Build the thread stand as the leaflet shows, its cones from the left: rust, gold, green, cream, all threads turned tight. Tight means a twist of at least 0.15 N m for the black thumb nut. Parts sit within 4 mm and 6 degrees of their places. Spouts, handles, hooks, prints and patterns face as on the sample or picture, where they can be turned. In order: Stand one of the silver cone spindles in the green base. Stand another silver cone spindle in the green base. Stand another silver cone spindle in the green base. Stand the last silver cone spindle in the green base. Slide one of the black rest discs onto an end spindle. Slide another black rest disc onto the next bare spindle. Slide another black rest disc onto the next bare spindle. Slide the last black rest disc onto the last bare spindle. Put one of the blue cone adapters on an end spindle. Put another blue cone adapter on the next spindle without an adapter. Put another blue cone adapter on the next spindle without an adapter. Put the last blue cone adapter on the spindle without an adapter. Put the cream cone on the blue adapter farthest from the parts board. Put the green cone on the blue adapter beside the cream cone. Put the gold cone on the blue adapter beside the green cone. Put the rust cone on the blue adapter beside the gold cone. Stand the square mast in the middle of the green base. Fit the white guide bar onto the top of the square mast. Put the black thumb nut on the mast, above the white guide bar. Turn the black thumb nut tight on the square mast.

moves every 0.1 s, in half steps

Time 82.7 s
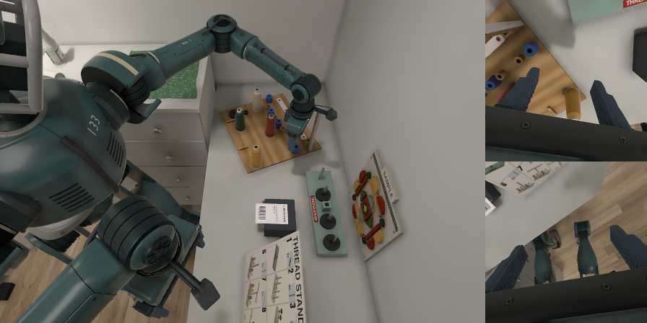C555 R465623273499600500458500409110e414582220 L531673390500600501456501410068e477606436

L436486587499448502500
L436492587499446502500
L434496589501446503500
L434500589502446501500
L434502589502448501500
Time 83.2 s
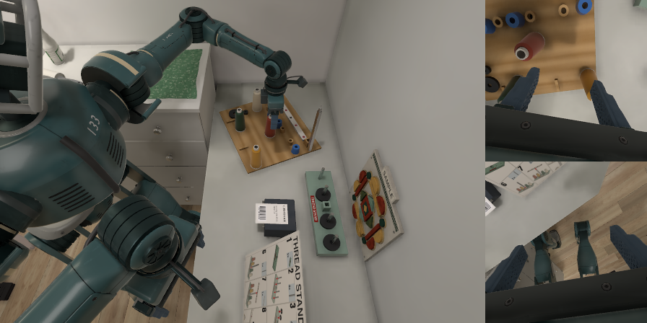C555 R465623273499600500459500409110e414582220 L514672413500600501503501400068e455608453

L436508587500448500500
L436510587500450500500e405516529
L436514587500450500500
L435520584500452500500
L437526586502454501500
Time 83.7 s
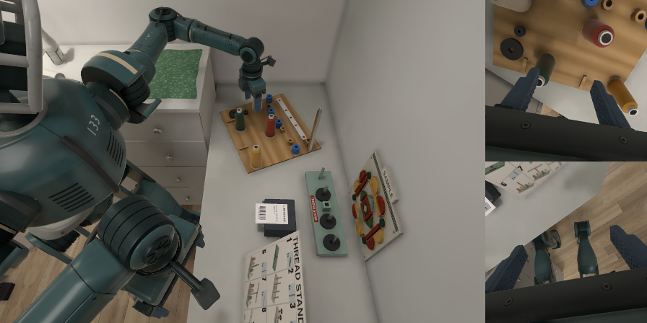C555 R465623273499600500459500409110e414581220 L497675436500600501547501412068e429611461

L438528584502458501500
L439536582499462502500e427506500
L443546578500464500500e434508497
L451560569500468500500e451508496
L460572555500472500500e470512496
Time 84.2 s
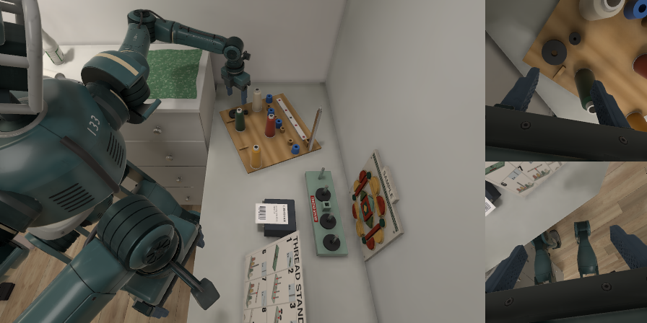C555 R465623273499600500459500409110e414582220 L482687456499600500573501432068e411612461

L475580534500482500500
L490578513500490500500
L498564503
L500546500
L500524500
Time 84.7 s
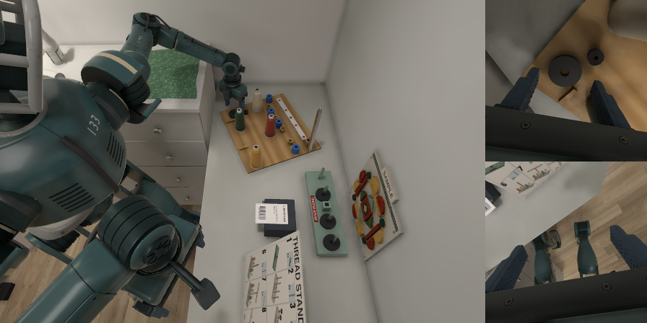C555 R465623273499600500459500409110e414581220 L479704459499600500578501437068e413614461

hold
hold
hold
L498512499
L497526501503500499500e503510499
L497530501
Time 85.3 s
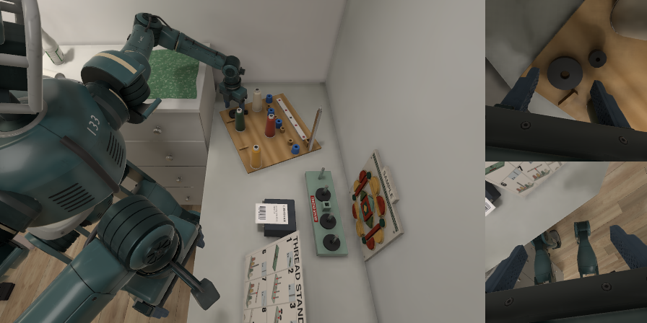C555 R465623273499600500458500409110e414582220 L479707459499600501578501437068e414615461

L497526501
L500520500
L500514500
hold
L500502500
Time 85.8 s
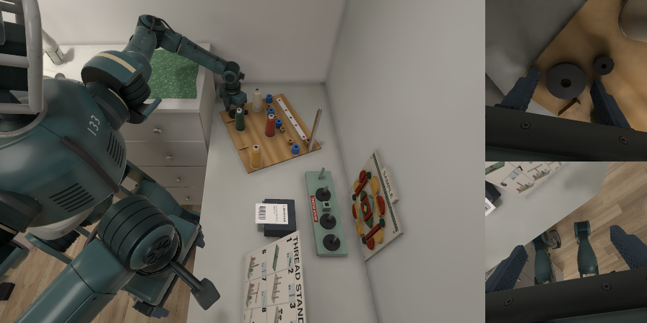C555 R465623273499600500459500409110e414582220 L479711459499600501578501437068e416616461

hold
L500500500500500500476
L500500500
hold
hold
hold
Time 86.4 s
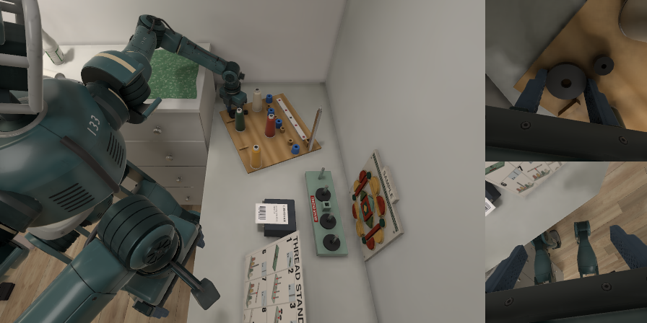C555 R465623273499600500459500409110e414582220 L479711459500600501578501437049e416616461

hold
L500490500
L500472500
L502448497
L507424492500502500500e479488499
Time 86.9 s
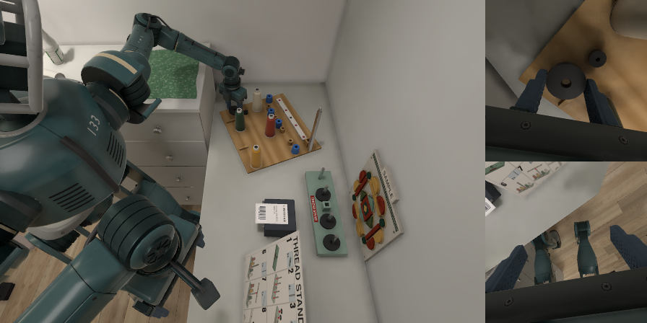C555 R465623273499600500459500409110e414582220 L479704459500600502578501437049e414615461

L514410485499504502500e479490499
L523402474500504500500
L532404463500504500500
L542412453500506500500
L554424442499506502500e552498503
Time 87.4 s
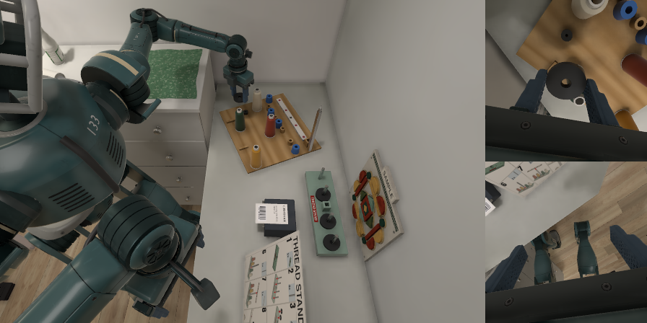C555 R465623273499600500459500409110e414581220 L488679450500600502575501434049e414611462

L559436433499506502500e567502501
L566448425500506500500
L568460422500508500500
L572472420500508500500
L575482419500506500500
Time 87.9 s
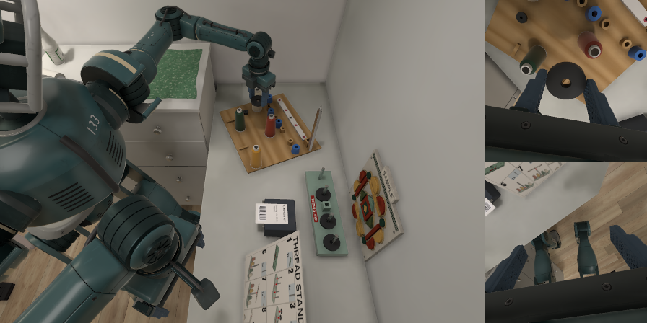C555 R465623273499600500459500409110e414581220 L506668430499600502571502429049e435609460

L576490417498506499500
L574498416498508499500
L573504418500508500500
L573510418501508498500
L575514419499506497500
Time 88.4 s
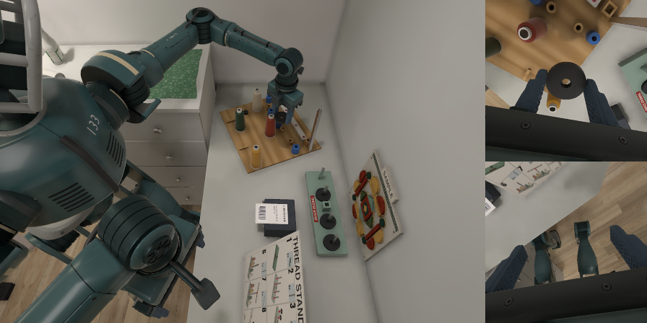C555 R465623273499600500459500409110e414581220 L525669408499600501566502425049e461607450

L573518418498506499500
Re500502500 L572522420500506500500e581494428
L572526420501506498500
L574530421501506498500
L571536421500506500500
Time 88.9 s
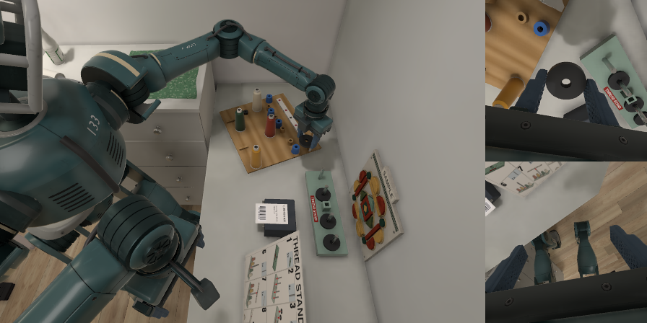C555 R465623273499600500458500409110e414582220 L544676387499600502562502421049e482606430

L566540425498506499500
L558542435
L547540449499502497500
L532536466501502498500
L519524481
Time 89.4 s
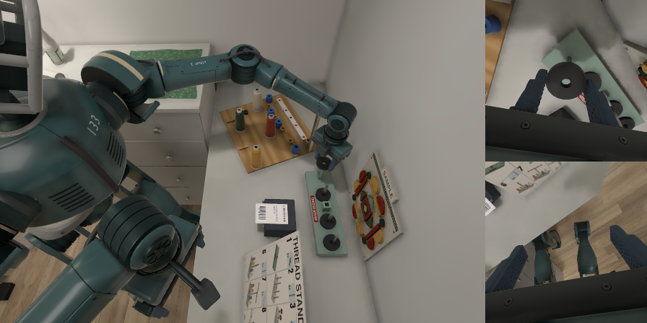C555 R465623273499600500459500409110e414582220 L557687373500600502559502419049e493613409

L509512494
L503502499
hold
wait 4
L501498503
hold
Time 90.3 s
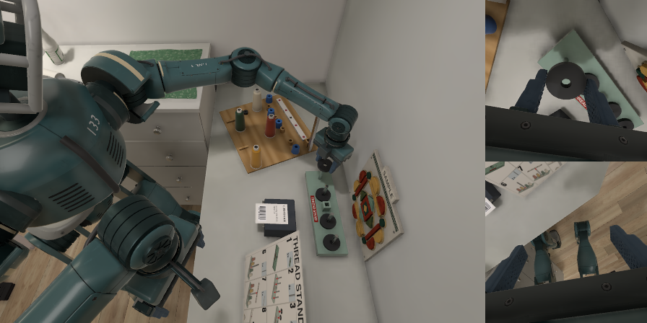C555 R465623273499600500459500409110e414582220 L557687373500600502559502419049e493614407

hold
hold
L498514499e498498499
L497526498498500499500
L497526498
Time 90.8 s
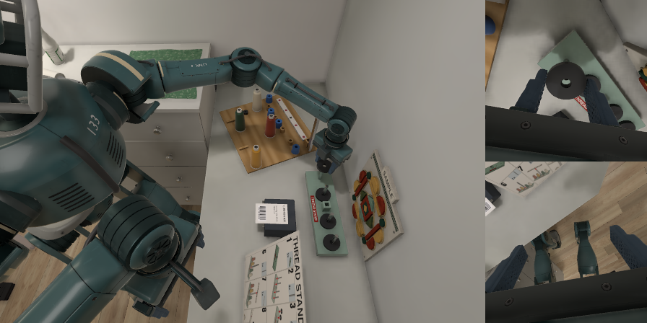C555 R465623273499600500459500409110e414581220 L557690373500600501559501419049e493614407

L498520499
L500522500
L500532500
L500546500
L500556500
